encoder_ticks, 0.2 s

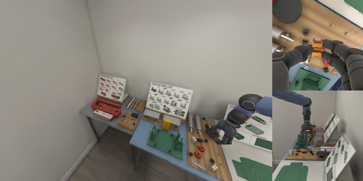R joints 98 53 -112 108 -73 -1 -62, 714 -363 152, 1 1 -100, -91 -42 -1, 15, tips 0 -20 176, 15 17 178, -15 17 178. Torso joints 793. Base. Camera 137 28 828, 75 35 -56, 42 -91 -1
3158,2656,779,3271,1214,2037,1345,15,0,-20,176,15,17,178,-15,17,178,793,0,0,2048

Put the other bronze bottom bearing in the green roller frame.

3189,2620,747,3315,1234,2048,1276,0,0,-2,168,15,3,172,-15,4,172,794,0,0,2048
